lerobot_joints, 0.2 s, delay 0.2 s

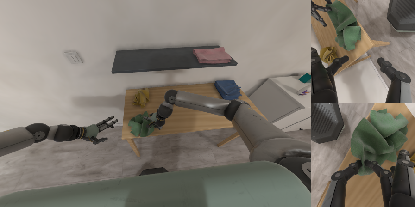R joints 57 30 -78 106 -75 -32 117, 456 -36 97, 14 22 -97, 78 58 24, 1, tips 0 -10 146, 23 88 141, 0 9 148, -23 78 145. L joints 83 82 -120 121 -26 1 72, 413 263 133, 26 -54 -80, -61 55 -57, 69, tips 0 44 145, 23 -103 129, 0 -42 146, -23 -103 129. Torso joints 826. Base. Head -6 52. Camera 129 -6 766, 61 -7 -79, -10 -99 0
{"right_j1.pos": 56.7, "right_j2.pos": 29.7, "right_j3.pos": -78.2, "right_j4.pos": 105.7, "right_j5.pos": -75.0, "right_j6.pos": -32.0, "right_j7.pos": 117.1, "right_grip.pos": 1, "right_thumb_x.pos": 0.0, "right_thumb_y.pos": -10.3, "right_thumb_z.pos": 145.9, "right_index_x.pos": 23.0, "right_index_y.pos": 88.0, "right_index_z.pos": 140.7, "right_middle_x.pos": 0.0, "right_middle_y.pos": 8.7, "right_middle_z.pos": 147.7, "right_ring_x.pos": -23.0, "right_ring_y.pos": 77.5, "right_ring_z.pos": 145.1, "left_j1.pos": 82.9, "left_j2.pos": 82.1, "left_j3.pos": -120.3, "left_j4.pos": 121.2, "left_j5.pos": -26.0, "left_j6.pos": 1.3, "left_j7.pos": 72.2, "left_grip.pos": 55, "left_thumb_x.pos": 0.0, "left_thumb_y.pos": 44.5, "left_thumb_z.pos": 144.9, "left_index_x.pos": 23.0, "left_index_y.pos": -102.6, "left_index_z.pos": 129.2, "left_middle_x.pos": 0.0, "left_middle_y.pos": -42.4, "left_middle_z.pos": 146.3, "left_ring_x.pos": -23.0, "left_ring_y.pos": -102.6, "left_ring_z.pos": 129.2, "t1.pos": 826.5, "forward.pos": 0.0, "left.pos": 0.0, "turn_left.pos": 0.0, "pan.pos": -6.0, "tilt.pos": 52.0}

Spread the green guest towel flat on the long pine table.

{"right_j1.pos": 68.5, "right_j2.pos": 33.0, "right_j3.pos": -82.3, "right_j4.pos": 107.5, "right_j5.pos": -72.2, "right_j6.pos": -13.9, "right_j7.pos": 123.2, "right_grip.pos": 0, "right_thumb_x.pos": 0.0, "right_thumb_y.pos": 18.1, "right_thumb_z.pos": 129.2, "right_index_x.pos": 23.0, "right_index_y.pos": 89.1, "right_index_z.pos": 139.7, "right_middle_x.pos": 0.0, "right_middle_y.pos": -32.7, "right_middle_z.pos": 119.2, "right_ring_x.pos": -23.0, "right_ring_y.pos": 77.2, "right_ring_z.pos": 145.2, "left_j1.pos": 83.0, "left_j2.pos": 82.2, "left_j3.pos": -120.3, "left_j4.pos": 121.3, "left_j5.pos": -26.1, "left_j6.pos": 1.3, "left_j7.pos": 72.2, "left_grip.pos": 55, "left_thumb_x.pos": 0.0, "left_thumb_y.pos": 44.9, "left_thumb_z.pos": 144.9, "left_index_x.pos": 23.0, "left_index_y.pos": -102.6, "left_index_z.pos": 129.4, "left_middle_x.pos": 0.0, "left_middle_y.pos": -42.8, "left_middle_z.pos": 146.4, "left_ring_x.pos": -23.0, "left_ring_y.pos": -101.9, "left_ring_z.pos": 129.3, "t1.pos": 826.0, "forward.pos": 0.1, "left.pos": -0.2, "turn_left.pos": 0.0, "pan.pos": -5.9, "tilt.pos": 51.9}
